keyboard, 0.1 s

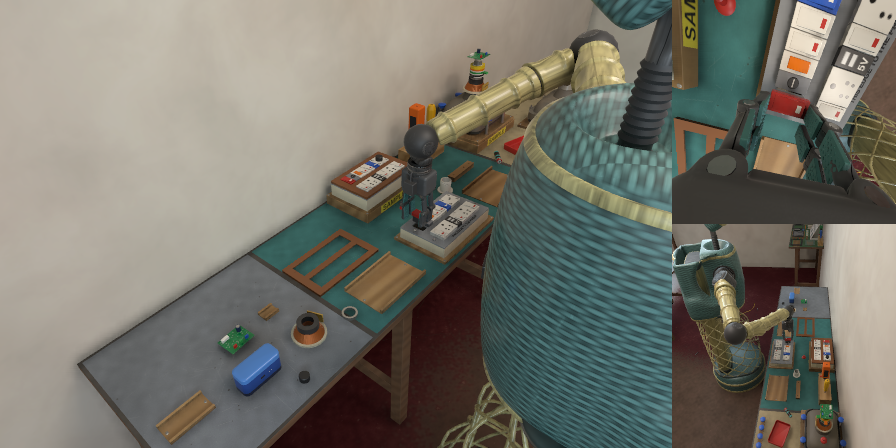R 179 835 1119, 0 100 2, 73 1 -68, 45. Camera 933, -3 61 79, 100 6 0

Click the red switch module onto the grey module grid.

> a1 f3 s1 x9
